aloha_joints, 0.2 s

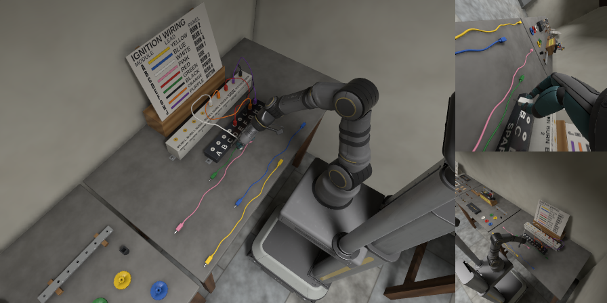R joints 19 15 8 126 -113 -46 28, 441 48 953, 34 4 -94, 13 99 9, 1, tips 13 29 104, 13 49 105, 5 37 53. Torso joints 579. Base. Camera 136 560 1873, 31 -43 -85, -81 -59 1
[0.338, 0.260, 0.138, 2.200, -1.981, -0.799, 0.494, 0.01, 0.013, 0.029, 0.104, 0.013, 0.049, 0.105, 0.005, 0.037, 0.053, 0.579, 0.000, 0.000, 0.000]

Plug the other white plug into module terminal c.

[0.380, 0.223, 0.150, 2.257, -1.842, -0.770, 0.203, 0.00, 0.016, 0.053, 0.093, 0.018, 0.026, 0.094, 0.005, 0.037, 0.053, 0.579, 0.000, 0.000, 0.000]
